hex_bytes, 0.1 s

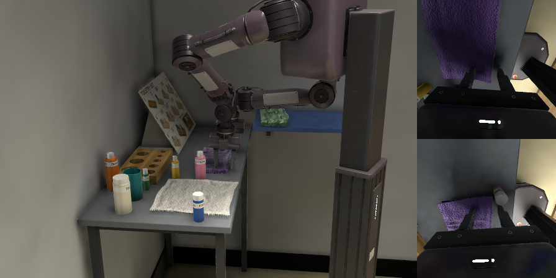R 72 665 1836, -4 100 0, 99 4 -15, 50. L 43 666 1651, -3 100 0, 99 3 -15, 50. Base. Camera 688, -1 32 95, 100 2 0

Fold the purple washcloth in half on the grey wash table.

80080180D8008008008A880080180D8008008008B9800800800
